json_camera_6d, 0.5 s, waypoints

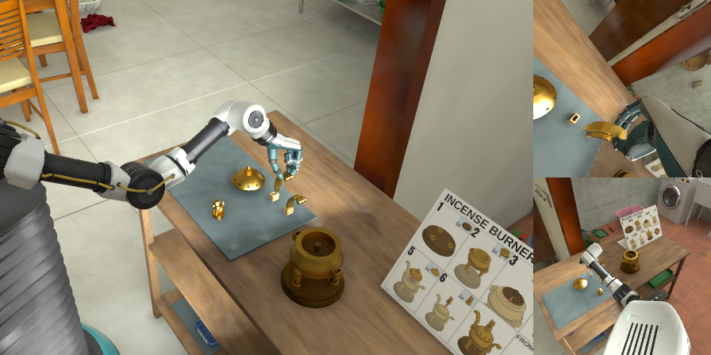R 52 -14 1487, 12 90 42, 80 -34 49, 17, tips 15 29 124, 24 61 126, 6 62 125, -10 41 58, -21 40 53. Base. Camera 1088, 5 -77 -64
{"arm": {"position": [0.052, -0.014, 1.487], "rotation": [-0.584, -0.281, 0.762, 0.803, -0.339, 0.490], "gripper": 0.017, "thumb": [0.015, 0.029, 0.124], "index": [0.024, 0.061, 0.126], "middle": [0.006, 0.062, 0.125], "ring": [-0.010, 0.041, 0.058], "little": [-0.021, 0.040, 0.053]}, "base": [0.000, 0.000, 0.000]}

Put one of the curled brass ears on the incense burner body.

{"arm": {"position": [0.091, 0.006, 1.351], "rotation": [-0.582, -0.233, 0.779, 0.803, -0.318, 0.504], "gripper": 0.002, "thumb": [0.018, 0.053, 0.115], "index": [0.021, 0.046, 0.120], "middle": [0.006, 0.051, 0.120], "ring": [-0.010, 0.042, 0.057], "little": [-0.022, 0.042, 0.051]}, "base": [0.000, 0.000, 0.000]}
